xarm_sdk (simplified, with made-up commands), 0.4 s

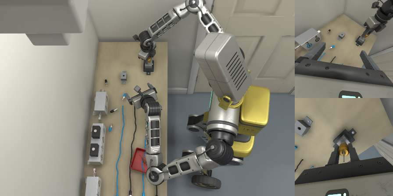R 467 -293 79, 0 0 -100, -33 -94 0, 28. L 457 -46 192, 50 -62 -61, -78 -63 0, 110. Base. Camera 210 546 1559, 13 -38 -92, -98 -21 -5
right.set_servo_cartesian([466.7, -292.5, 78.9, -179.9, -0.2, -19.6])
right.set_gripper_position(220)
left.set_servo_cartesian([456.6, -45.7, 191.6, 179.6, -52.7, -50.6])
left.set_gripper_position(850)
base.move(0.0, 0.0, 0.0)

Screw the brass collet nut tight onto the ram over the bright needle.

right.set_servo_cartesian([467.0, -291.7, 78.9, -179.5, 0.0, -52.0])
right.set_gripper_position(5)
left.set_servo_cartesian([456.8, -45.7, 191.2, 179.6, -52.7, -50.6])
